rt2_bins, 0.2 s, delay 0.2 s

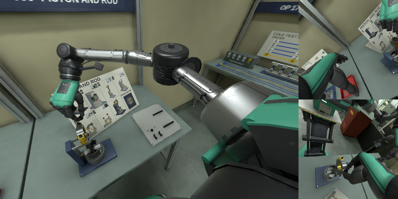R 462 22 255, -1 -1 -100, -74 67 0, 1, tips 17 36 124, 16 58 125, 7 45 63, -10 43 56, -22 42 51. L 401 271 312, 0 0 -100, -100 0 0, 96, tips 15 12 123, 21 -106 124, 4 -106 125, -13 -107 122, -28 -104 102. Base. Camera 89 -46 579, 63 -42 -65, -54 -84 2

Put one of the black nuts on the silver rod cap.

0 128 129 127 128 128 130 255 128 128 128 128 128 128 128 128 128 128 128 128 128 128 128 128 128 128 128 128 128 0 128 128 128 128 128 128 128 128 128 128 128 128 128 128 128 128 128 128
